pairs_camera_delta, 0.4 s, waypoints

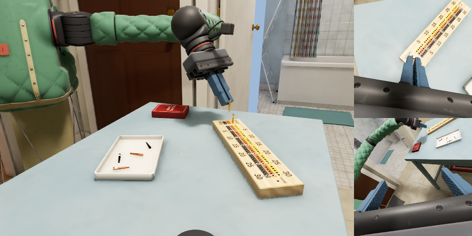R -521 -170 448, 86 21 46, 23 65 -72, 110. L 113 -43 588, 40 90 -18, -80 25 -55, 4. Camera 1038, -3 -94 -35

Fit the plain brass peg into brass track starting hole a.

R: position x=+0 y=+0 z=+0 rotation rx=+0.0 ry=+0.0 rz=-0.1 | L: position x=+5 y=+11 z=+3 rotation rx=+0.2 ry=+0.3 rz=-0.4 grip=-4
